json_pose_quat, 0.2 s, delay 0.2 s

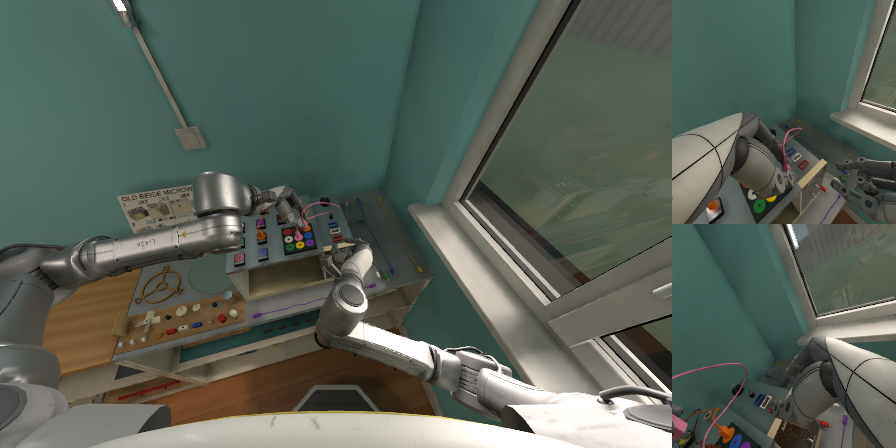R 512 -15 1115, 75 43 -50, 50 -87 0, 11, tips 15 31 134, 17 70 136, 7 47 80, -11 43 71. L 535 91 1190, -6 -48 -87, -99 12 1, 0, tips 17 -38 134, 18 -60 135, 7 -48 68, -11 -46 60. Base. Head 0 49. Camera 133 2 1636, 66 0 -75, 0 -100 0
{"right": {"position": [0.512, -0.015, 1.115], "rotation": [0.130, -0.835, -0.225, -0.485], "gripper": 0.011, "thumb": [0.015, 0.031, 0.134], "index": [0.017, 0.070, 0.136], "middle": [0.007, 0.047, 0.080], "ring": [-0.011, 0.043, 0.071]}, "left": {"position": [0.535, 0.091, 1.190], "rotation": [0.191, 0.642, -0.724, 0.165], "gripper": 0.000, "thumb": [0.017, -0.038, 0.134], "index": [0.018, -0.060, 0.135], "middle": [0.007, -0.048, 0.068], "ring": [-0.011, -0.046, 0.060]}, "base": [0.000, 0.000, 0.000], "head": [0.001, 0.850]}

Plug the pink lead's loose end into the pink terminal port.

{"right": {"position": [0.513, -0.022, 1.108], "rotation": [0.125, -0.841, -0.222, -0.476], "thumb": [0.015, 0.032, 0.134], "index": [0.017, 0.070, 0.135], "ring": [-0.011, 0.044, 0.070]}, "left": {"position": [0.541, 0.095, 1.188], "rotation": [0.192, 0.643, -0.723, 0.165], "gripper": 0.001, "thumb": [0.019, -0.066, 0.121], "index": [0.023, -0.032, 0.120]}, "head": [-0.001, 0.850]}
